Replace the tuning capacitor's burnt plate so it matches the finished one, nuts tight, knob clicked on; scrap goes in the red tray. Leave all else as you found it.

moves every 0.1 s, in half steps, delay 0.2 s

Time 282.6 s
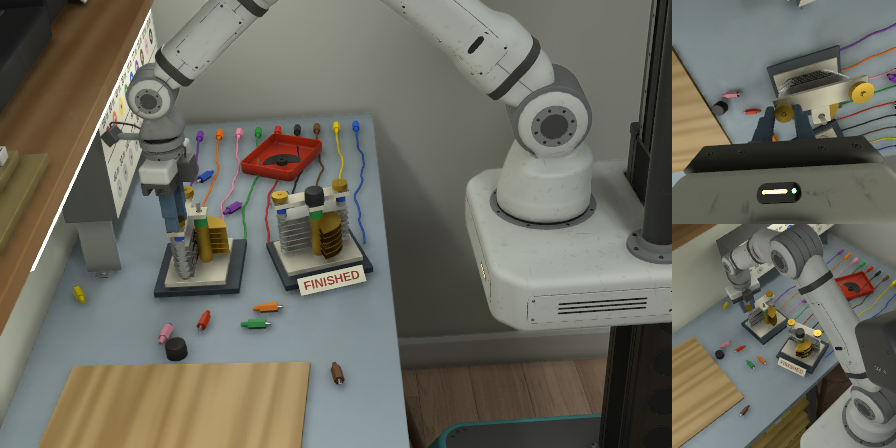C531 R425698581500600500517500599027e501584582

R500504500502588501500
R500504500500604500500
R500504500500606500500
R499504502500606500500
R501504503500606500500
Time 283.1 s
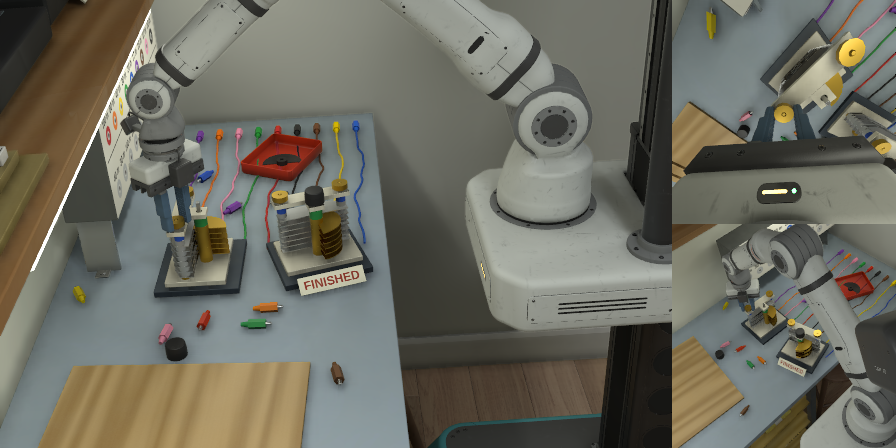C531 R425698581500600500570500571027e501584582

R501504503500606500500
R501504503500606500500
R501504503500606500500
R501504503500606500500
R502504501500606500500
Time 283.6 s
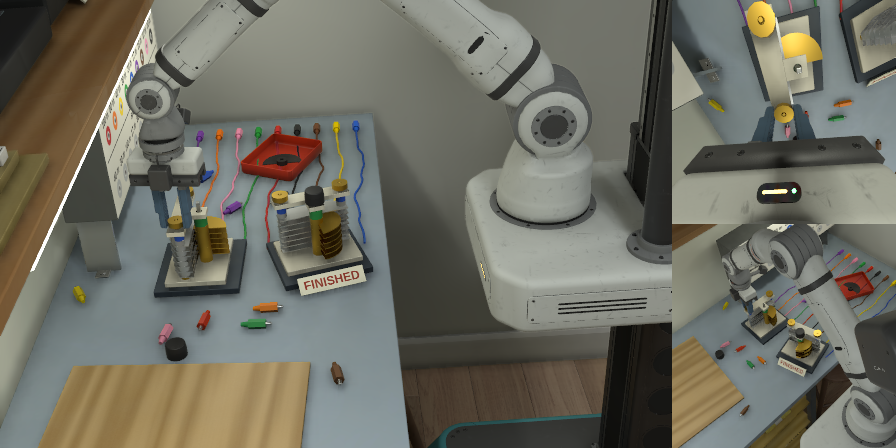C531 R425698581500600500598500480027e501584582

R502504501501606498500
R502504501501606498500
R502504501500606500500
R504504501500606500500
R504504501500608500500
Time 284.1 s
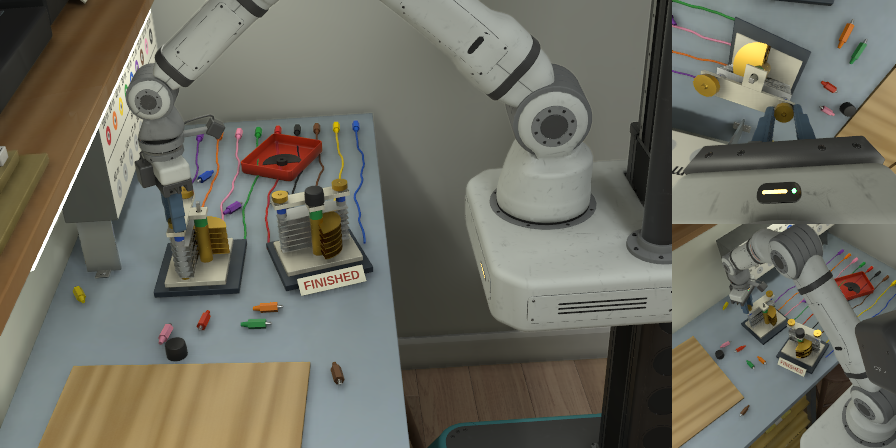C531 R425698581500600500538500407027e501584582

R502504501501608498500
R502504501501606498500
R503504499500606500500
R503504499500606500500
R503504499500606500500
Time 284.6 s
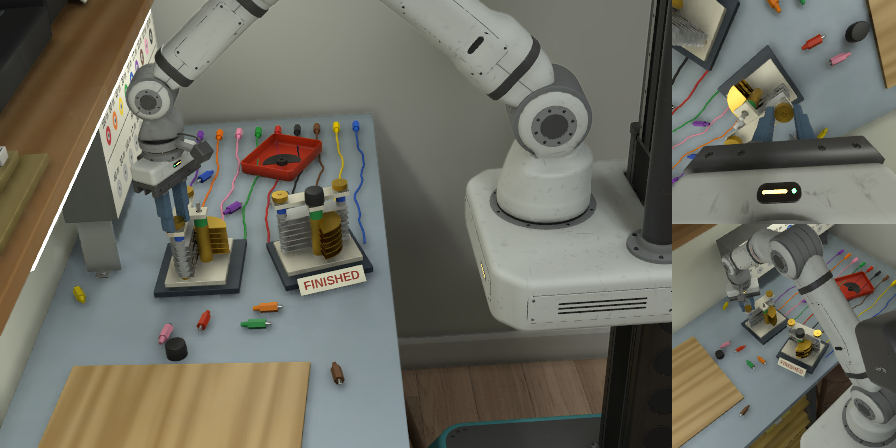C531 R425698581500600500443500418027e501584582

R503504499500606500500
R503504499500606500500
R503504499500606500500
R503504499500606500500
R501504498500606500500
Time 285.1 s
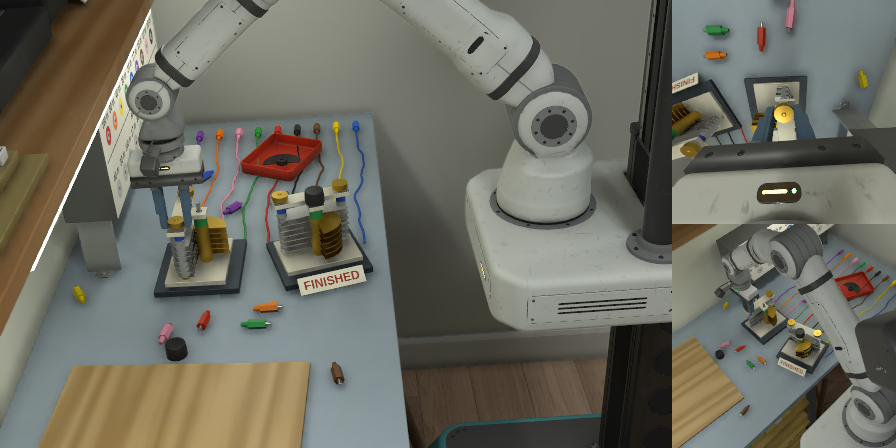C531 R425698581500600500400500503027e501584582

R501504498499606502500
R501504498499606502500
R500504500500606500500
R500504500500598500500
R500504500500562500500
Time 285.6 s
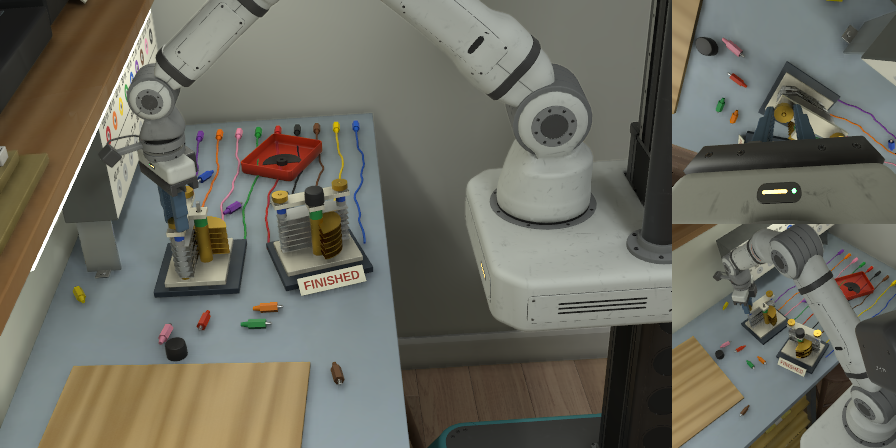C531 R425698581500600500447500585027e501584582

R500504500500524500500
hold
hold
R500500500
hold
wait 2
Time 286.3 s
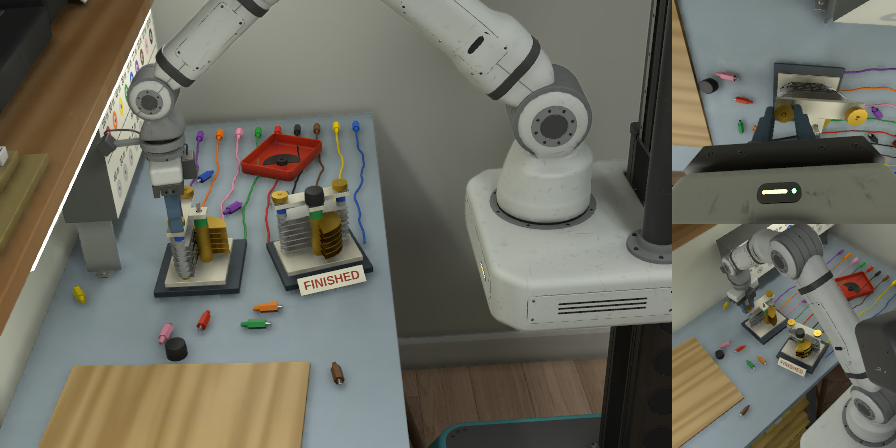C531 R425698581500600500482500598027e501584582

R500502500500456500510
R500504500500412500507
R500504500500396500500
R500504500500396500500
R500500500500396500500
R500498500500396500500
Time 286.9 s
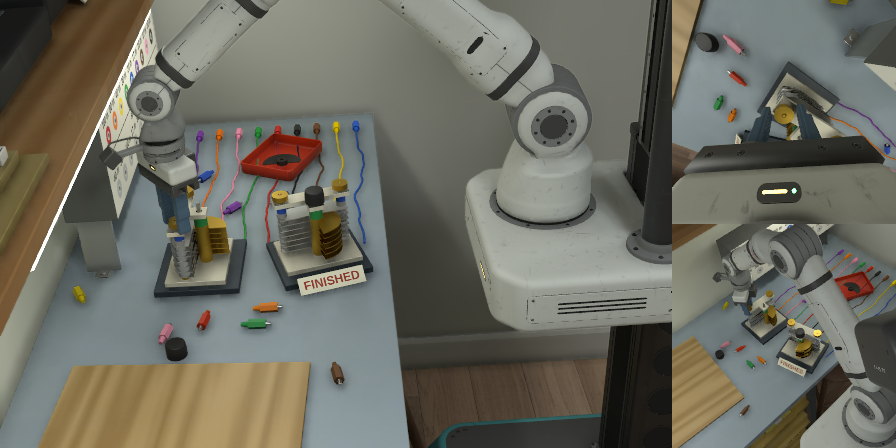C531 R425698581500600500428500570034e501584582

R500498500500394500500
R502498501500394500500
R502500501500396500500
R500500500500396500500
R500500500500396500500
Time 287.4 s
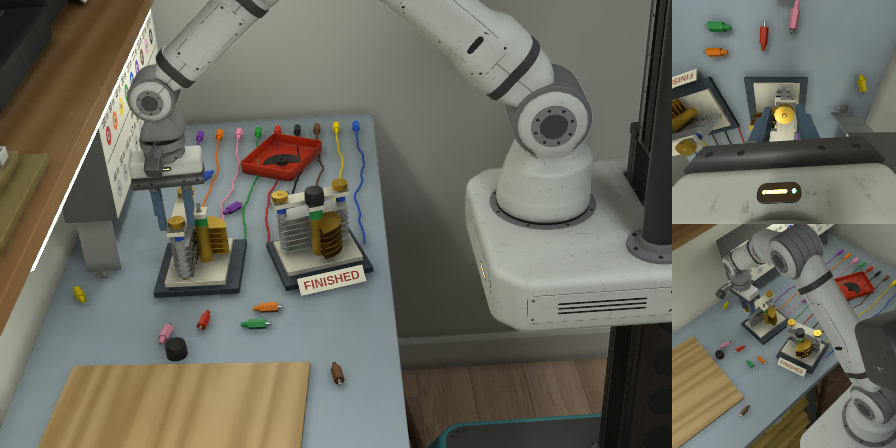C531 R425698581499600500402500479034e501584582

R500498500500396500500
R500498500501394498500
R500498500501394498500
R500500500500396500500
R502500501500396500500
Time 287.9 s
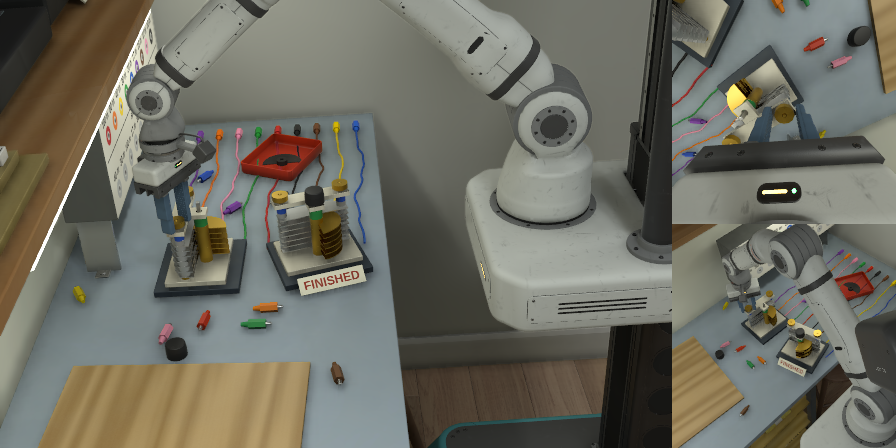C531 R425698581500600500464500407034e501584582

R502498501500396500500
R500498500500396500500
R500500500500396500500
R500500500500394500500
R500500500500394500500
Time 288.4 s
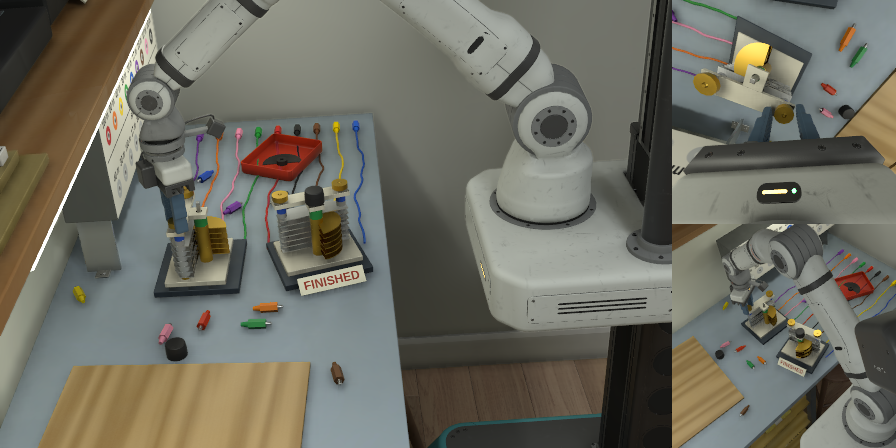C531 R425698581500600500558500418034e501584582

R500498500500396500500
R500498500500396500500
R500498500500396500500
R500500500500396500500
R500500500500394500500
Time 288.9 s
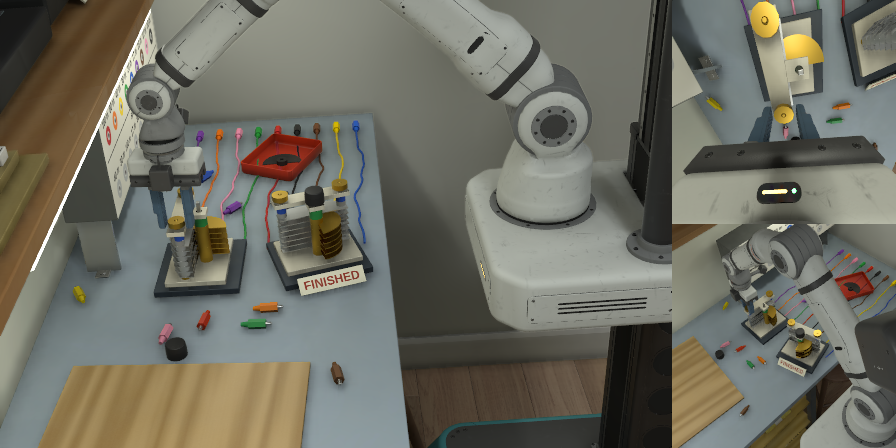C531 R425698581500600500600500504034e501584582

R500498500500394500500
R500498500500396500500
R502498501500396500500
R502500501500410500466
R500500500500482500500
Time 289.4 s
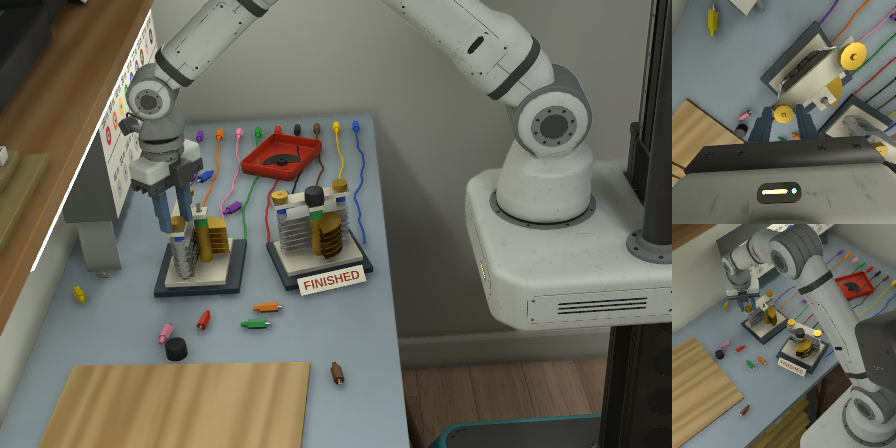C531 R425698581500600500552500586034e501584582

R500500500500562500500
R500500500500598500500
R500500500500604500500
R502500501500606500500
R502500501500606500500
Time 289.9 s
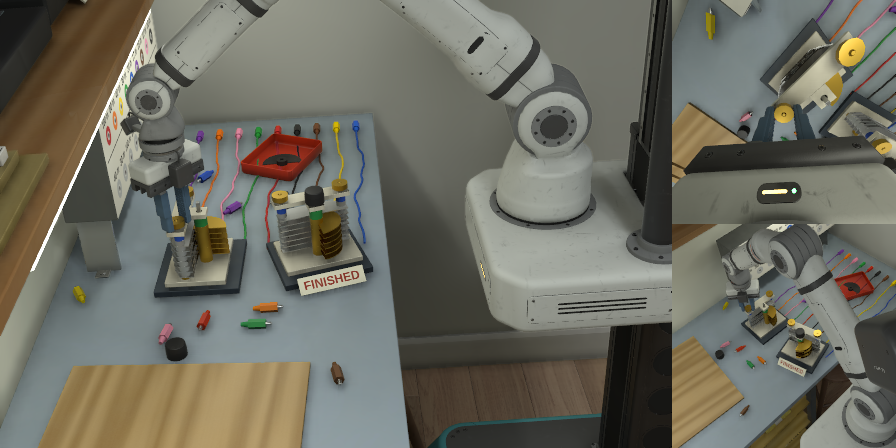C531 R425698581500600500571500571026e501584582

R502500501500604500500
R502500501500604500500
R502500501500606500500
R502500501500606500500
R502500501500604500500
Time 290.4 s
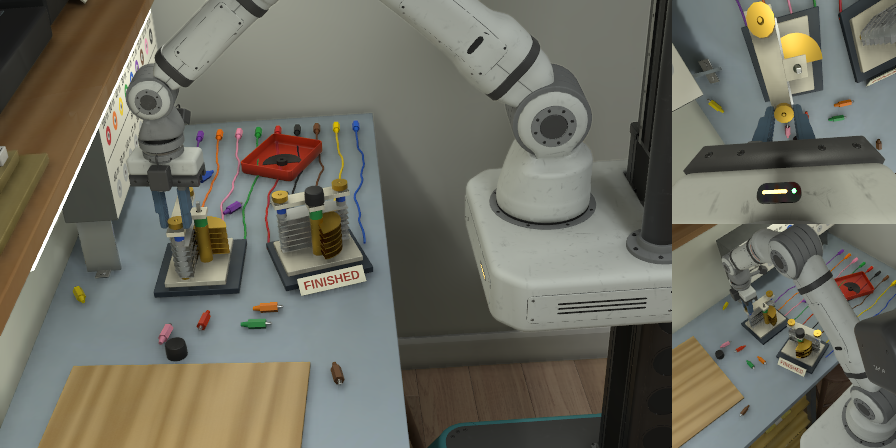C531 R425698581500600500598500480026e501584582

R502500501500604500500
R502500501500606500500
R502500501500606500500
R502500501500604500500
R502500501500604500500
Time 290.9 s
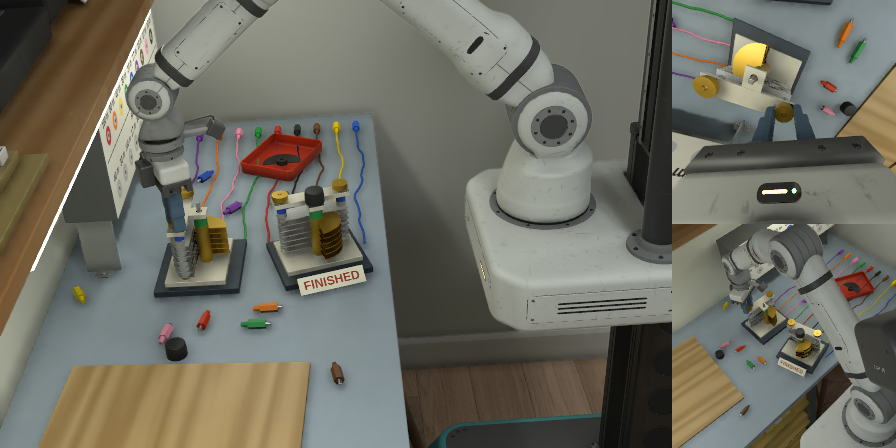C531 R425698581500600500536500407026e501584582

R502500501500604500500
R502500501500604500500
R502500501500606500500
R503500499500606500500
R503500499500604500500
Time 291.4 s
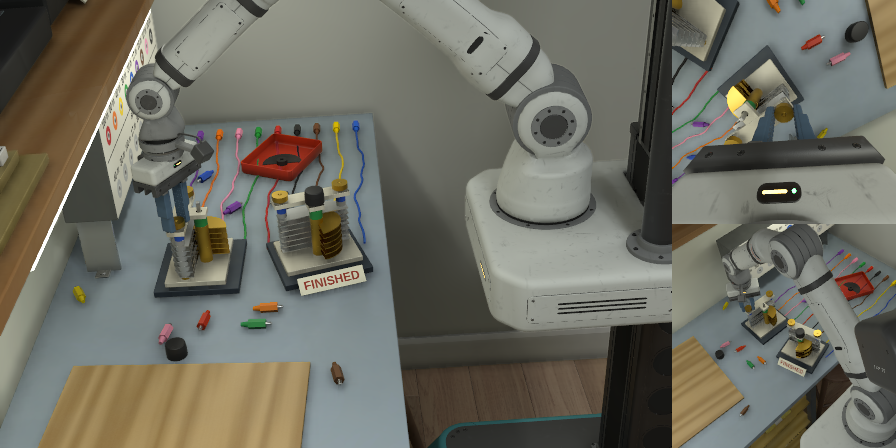C531 R425698581500600500443500418026e501584582

R503500499500604500500
R503500499500604500500
R503500499500606500500
R503500499500606500500
R503500499500604500500
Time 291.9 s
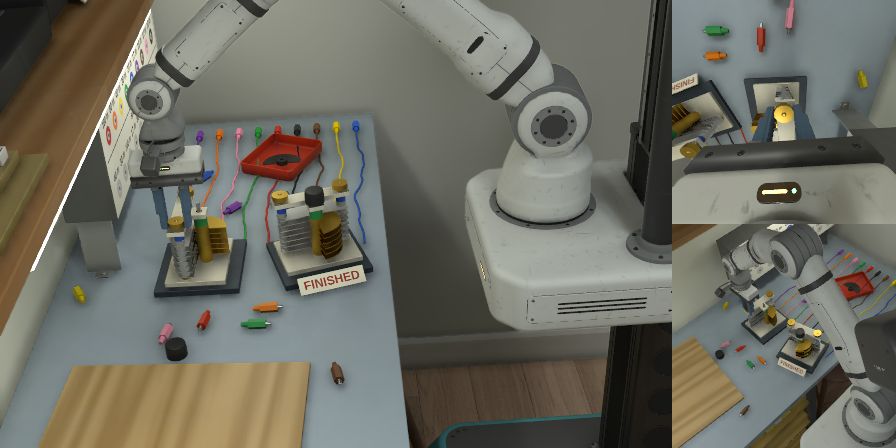C531 R425698581499600500400499503026e501584582

R500500500500604500500
R500500500500604500500
R500500500500604500500
R500500500500598500500
R500500500500562500500
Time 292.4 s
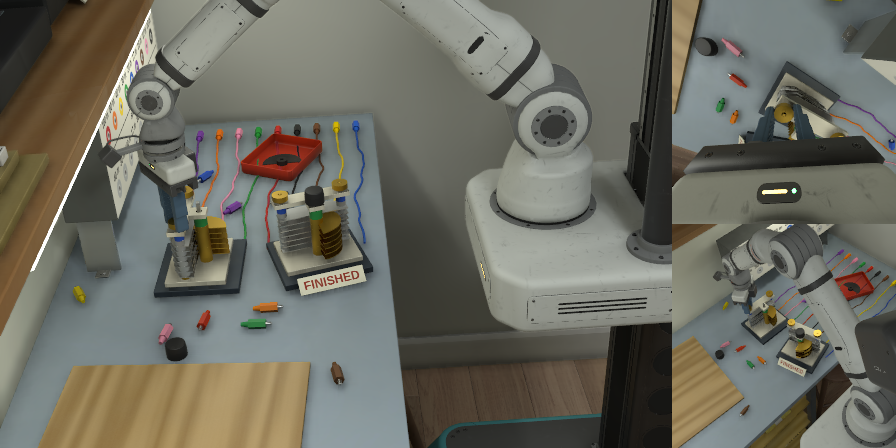C531 R425698581500600500448500585026e501584582

R500500500500522500500
hold
hold
R500500500500456500510
R500500500500412500507
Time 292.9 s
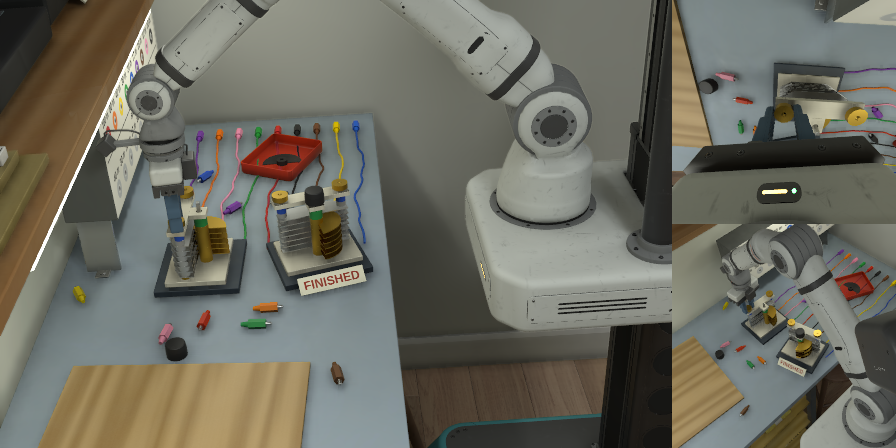C531 R425698581500600500482500598026e501584582

R500500500500396500500
R502498501500396500500
R502498501500396500500
R500500500500394500500
R500500500500394500500
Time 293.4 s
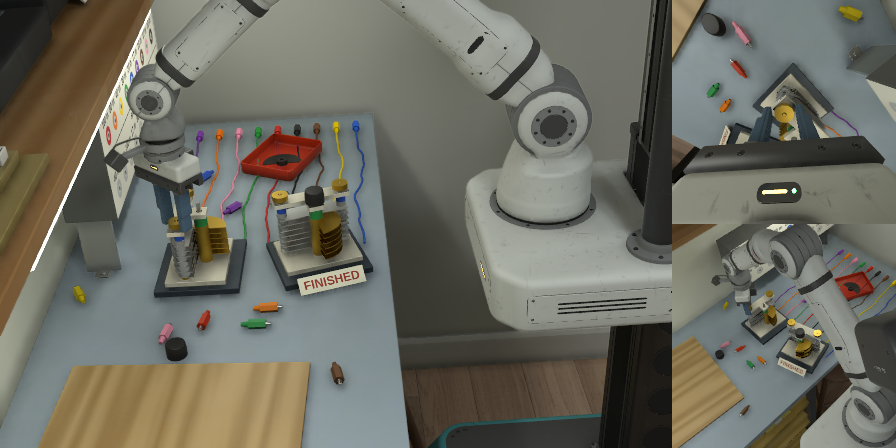C531 R425698581499600500416499555033e501584582

R500500500500396500500
R500498500500396500500
R500500500501396498500
R500500500501396498500
R500500500500394500500
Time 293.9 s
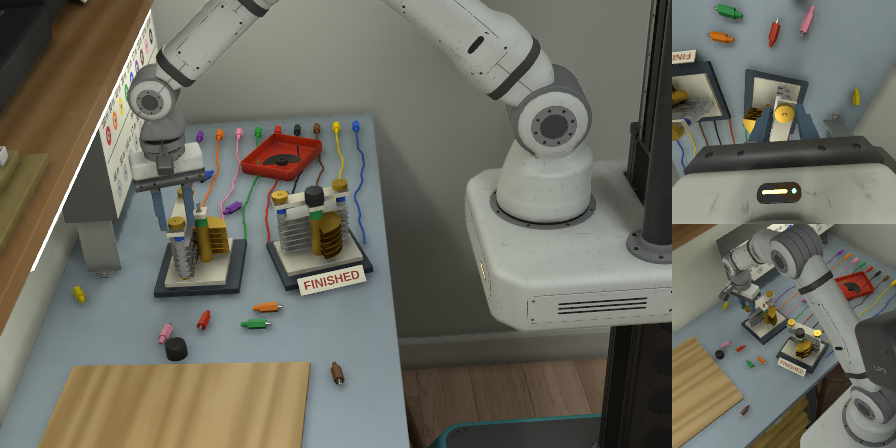C531 R425698581499600500408499460033e501584582

R500498500500394500500
R502498501500396500500
R500500500500396500500
R500500500500396500500
R500500500501396498500
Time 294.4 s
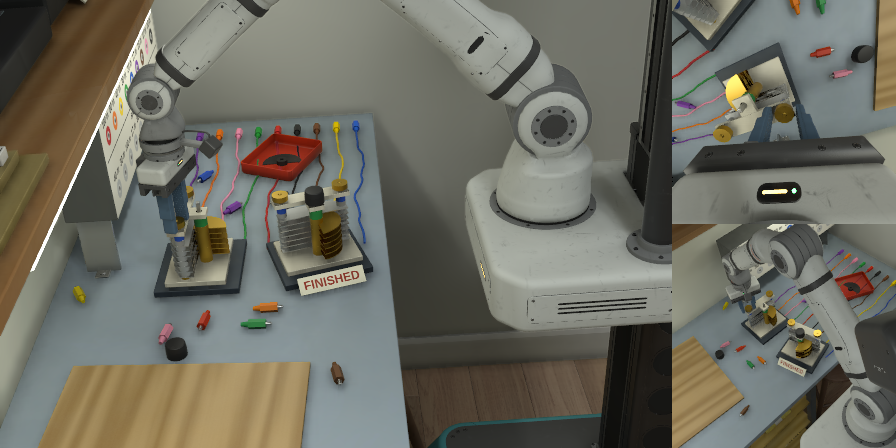C531 R425698581500600500483500401033e501584582

R500500500501394498500
R500500500500394500500
R502500501500396500500
R502498501500396500500
R500498500500396500500
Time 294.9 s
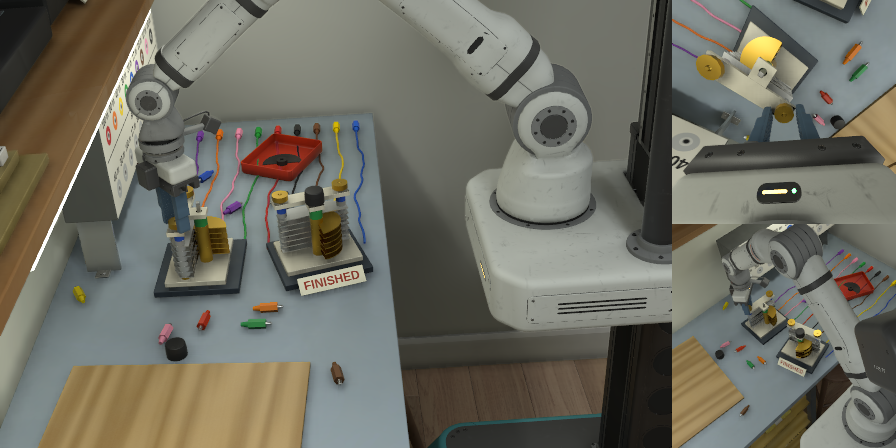C531 R425698581500600500573500432033e501584582

R500500500500396500500
R500500500500394500500
R500500500500394500500
R500500500500396500500
R500500500500396500500
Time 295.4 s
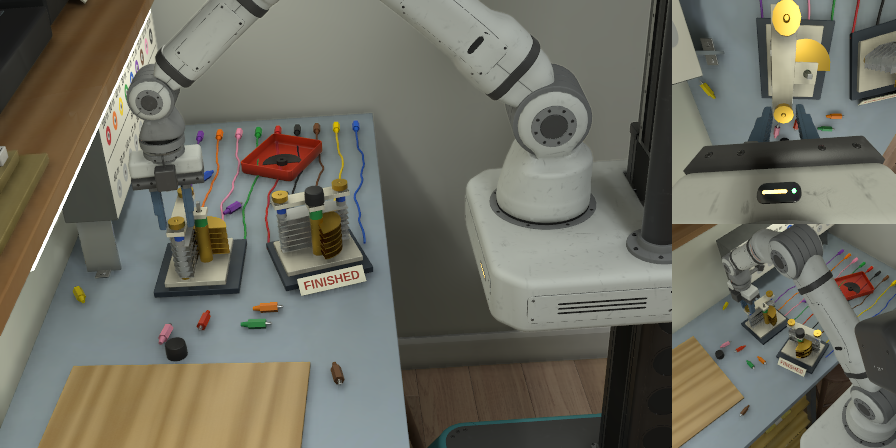C531 R425698581500600500597500524033e501584582

R500500500500396500500
R500498500500396500500
R500498500500410500467
R500500500500482500500
R502500501500560500500
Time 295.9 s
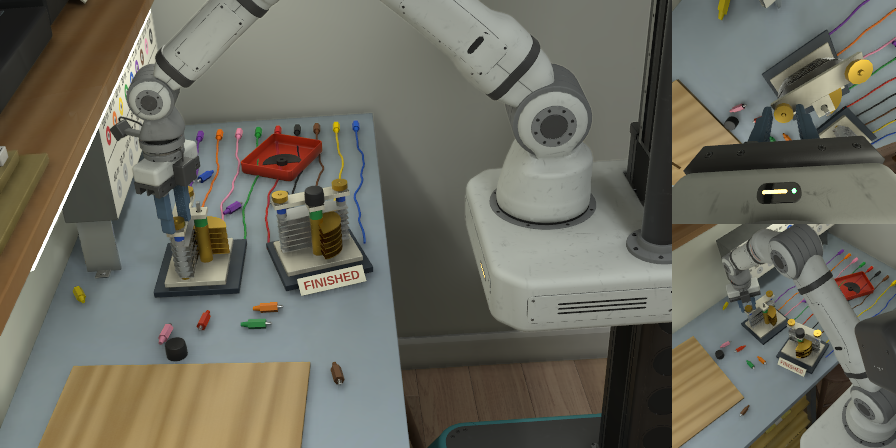C531 R425698581500600500535500594033e501584582

R502500501500598500500
R502500501500606500500
R502500501500606500500
R502500501500606500500
R502500501500604500500
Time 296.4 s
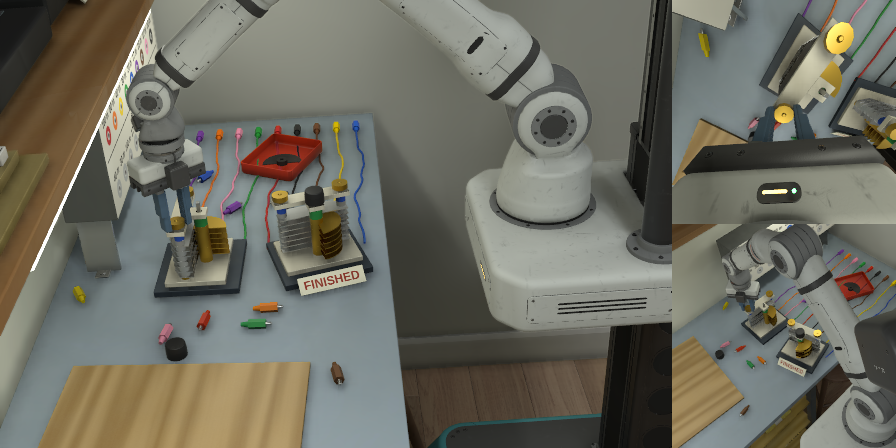C531 R425698581500600500583500555026e501584582

R502500501500604500500
R502500501500604500500
R502500501500606500500
R502500501500606500500
R502500501500604500500
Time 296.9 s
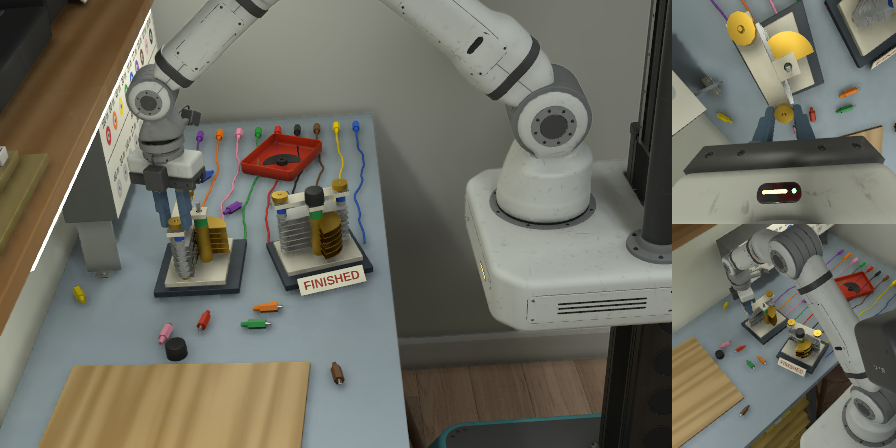C531 R425698581500600500592500461026e501584582

R502500501500604500500
R502500501500606500500
R502500501500606500500
R502500501500604500500
R502500501500604500500
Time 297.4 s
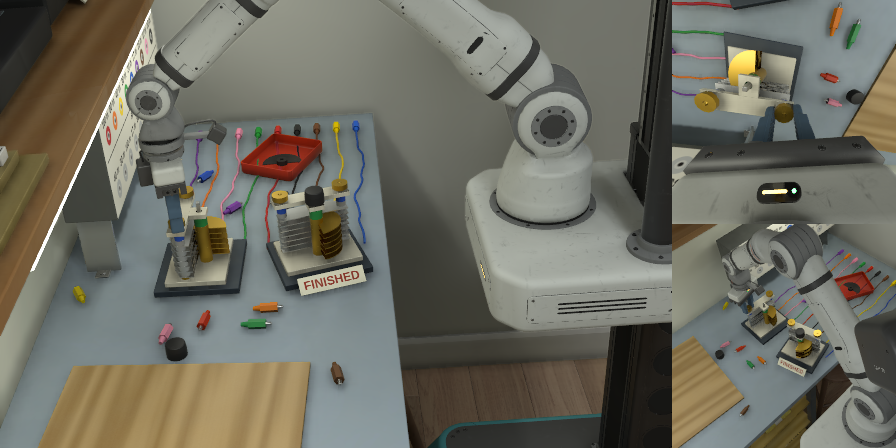C531 R425698581500600500517500402026e501584582

R502500501500604500500
R502500501500604500500
R502500501500606500500
R502500501500606500500
R502500501500604500500
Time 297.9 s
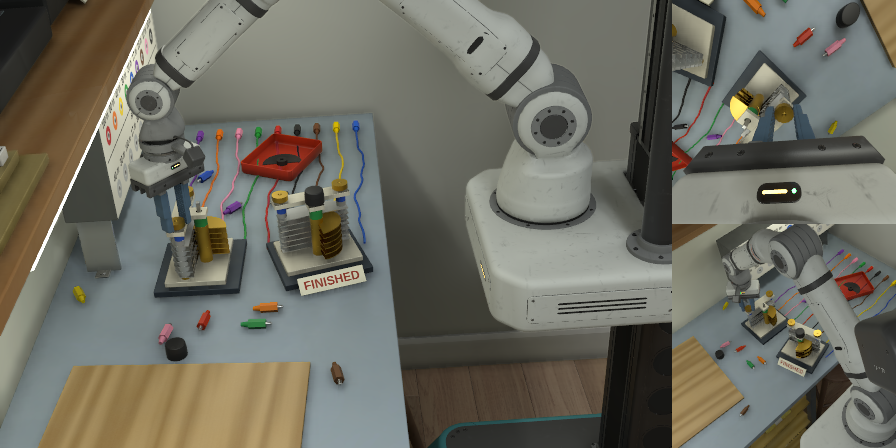C531 R425698581500600500428500431026e501584582

R502500501500604500500
R502500501500604500500
R502500501500606500500
R502500501500606500500
R502500501500604500500
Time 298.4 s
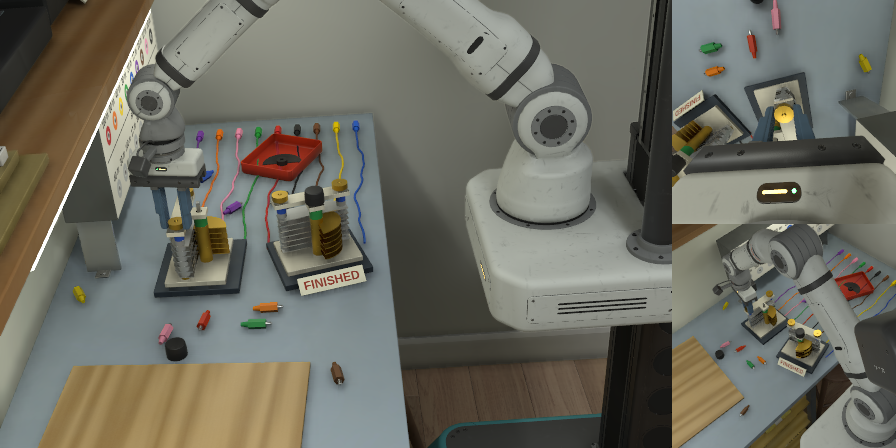C531 R425698581499600500403500523026e501584582

R502500501500604500500
R502500501500604500500
R502500501500598500500
R502500501500562500500
hold
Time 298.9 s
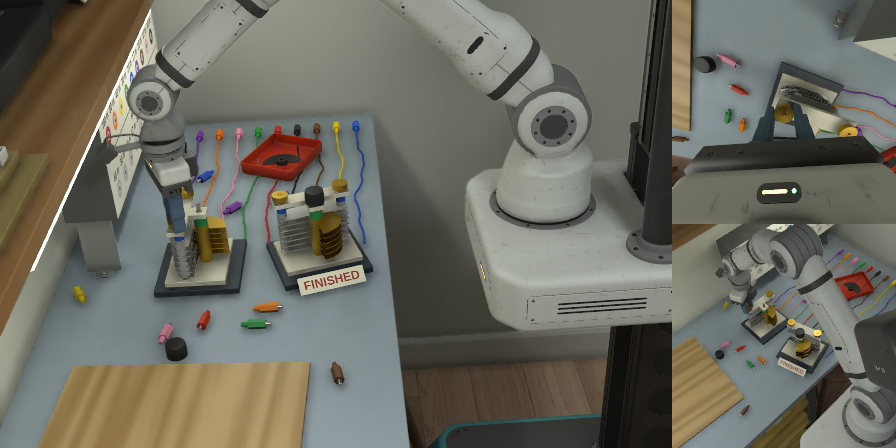C531 R425698581499600500465500594026e501584582

hold
R502500501500500500500
hold
R502500501500492500510
R502500501500454500507
R502500501500416500500
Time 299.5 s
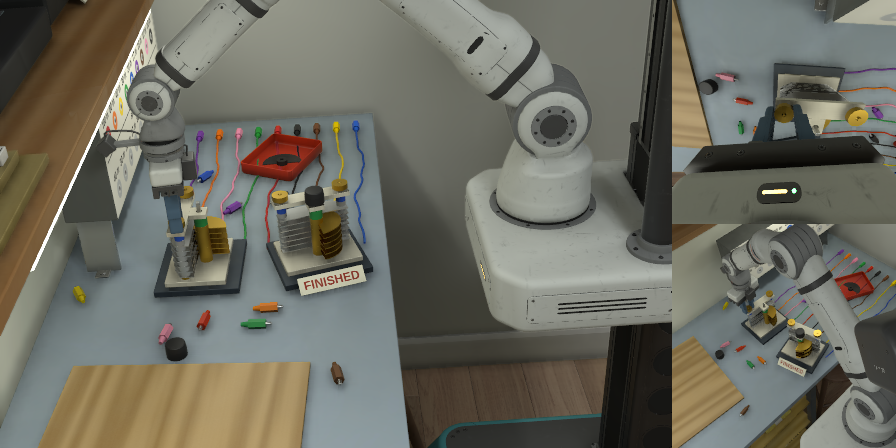C531 R425698581499600500482500598026e501584582

R500498500500398500500
R500498500500394500500
R500498500500396500500
R500500500500396500500
R500500500500396500500
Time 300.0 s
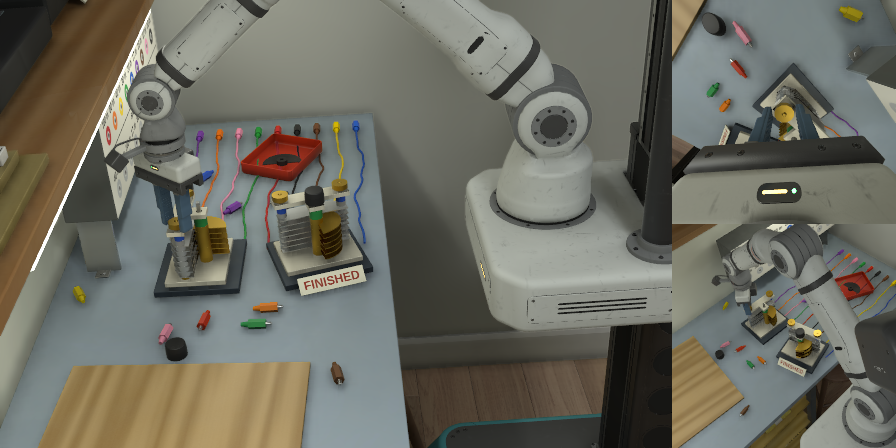C531 R425698581499600500416500554033e501584582

R500500500500396500500
R500500500500394500500
R500500500500394500500
R500500500501396498500
R500498500501396498500
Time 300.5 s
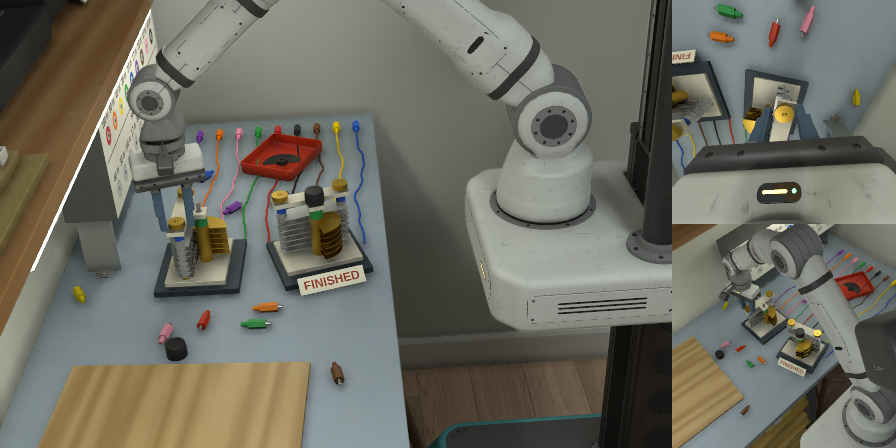C531 R425698581499600500408499460033e501584582

R500498500500396500500
R502500501500396500500
R502500501500394500500
R500500500500394500500
R500500500500396500500
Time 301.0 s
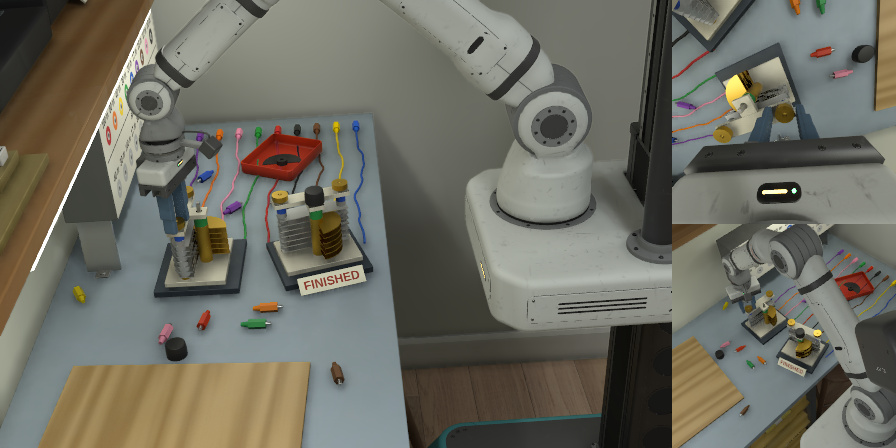C531 R425698581500600500483500401033e501584582

R500500500500396500500
R500500500500396500500
R500498500500396500500
R500498500500394500500
R500500500500394500500
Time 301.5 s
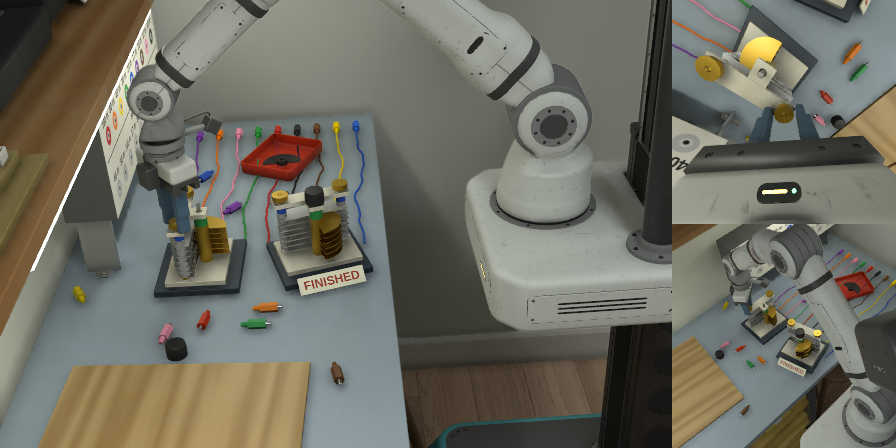C531 R425698581500600500573500432033e501584582

R500500500500396500500
R500500500500396500500
R502498501500396500500
R502500501500396500500
R500500500500394500500
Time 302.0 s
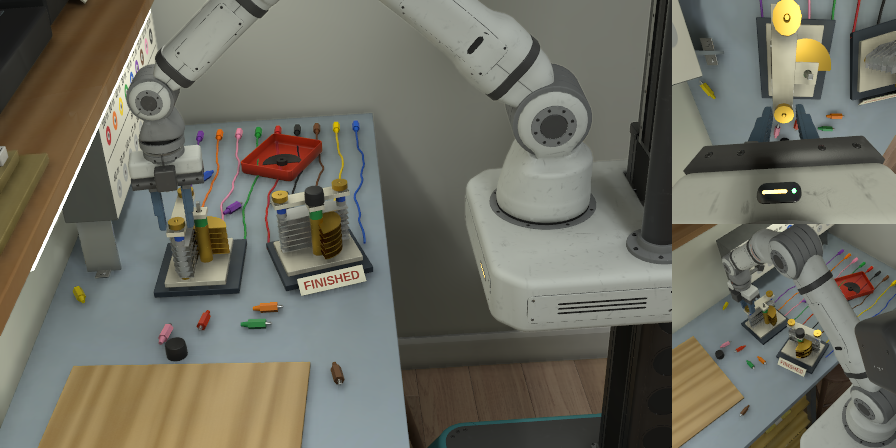C531 R425698581500600500597500524033e501584582

R500500500500394500500
R501498498500396500500
R500498500500410500467
R500500500500482500500
R500500500500562500500
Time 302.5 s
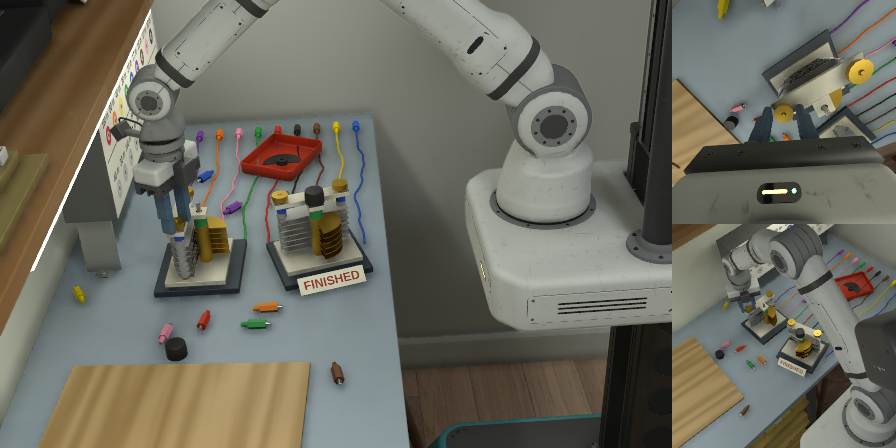C531 R425698581500600500535500594033e501584582

R500500500500598500500
R502500501500606500500
R502500501500606500500
R502500501500604500500
R502500501502604501500
